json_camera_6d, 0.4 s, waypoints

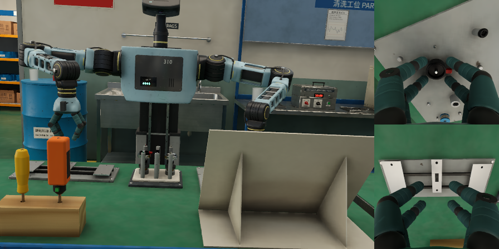R -410 37 1190, -5 98 20, 100 4 4, 39, tips 18 -28 131, 19 27 131, -19 27 131, -19 -27 131. L 231 171 1234, -5 98 20, -31 17 -93, 28, tips 19 22 131, 19 -22 131, -19 -22 131, -19 22 131. Base. Camera 415, 5 -98 -19
{"right": {"position": [-0.410, 0.037, 1.190], "rotation": [-0.032, -0.197, 0.980, 0.998, 0.042, 0.041], "gripper": 0.039, "thumb": [0.018, -0.028, 0.131], "index": [0.019, 0.027, 0.131], "middle": [-0.019, 0.027, 0.131], "ring": [-0.019, -0.027, 0.131]}, "left": {"position": [0.231, 0.171, 1.234], "rotation": [0.948, 0.110, -0.299, -0.315, 0.171, -0.934], "gripper": 0.028, "thumb": [0.019, 0.022, 0.131], "index": [0.019, -0.022, 0.131], "middle": [-0.019, -0.022, 0.131], "ring": [-0.019, 0.022, 0.131]}, "base": [0.000, 0.000, 0.000]}

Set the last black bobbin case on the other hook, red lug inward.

{"right": {"position": [-0.410, 0.037, 1.191], "rotation": [-0.032, -0.197, 0.980, 0.998, 0.040, 0.041], "gripper": 0.039, "thumb": [0.019, -0.028, 0.131], "index": [0.019, 0.028, 0.131], "middle": [-0.019, 0.028, 0.131], "ring": [-0.019, -0.027, 0.131]}, "left": {"position": [0.233, 0.172, 1.234], "rotation": [0.948, 0.110, -0.299, -0.315, 0.171, -0.934], "gripper": 0.028, "thumb": [0.019, 0.022, 0.131], "index": [0.019, -0.022, 0.131], "middle": [-0.019, -0.022, 0.131], "ring": [-0.019, 0.022, 0.131]}, "base": [0.000, 0.000, 0.000]}
